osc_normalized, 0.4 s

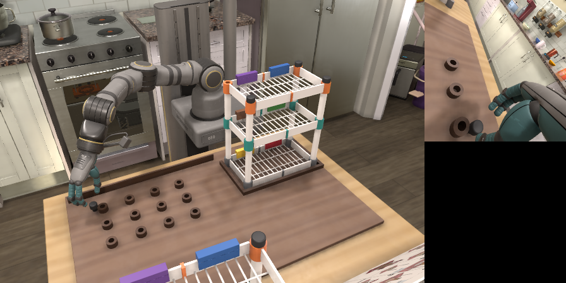R 436 -501 64, 0 -1 -100, 60 -80 0, 37, tips 13 14 104, 20 64 105, 6 64 105. Base. Camera 1145 -474 663, -75 33 -57, 43 90 -3

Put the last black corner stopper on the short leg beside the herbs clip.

[0.000, 0.007, -0.116, 0.004, -0.006, 0.000, 0.42, 0.001, 0.014, 0.000, 0.000, -0.024, 0.000, 0.000, -0.033, 0.000, 0.000, 0.000, 0.000]
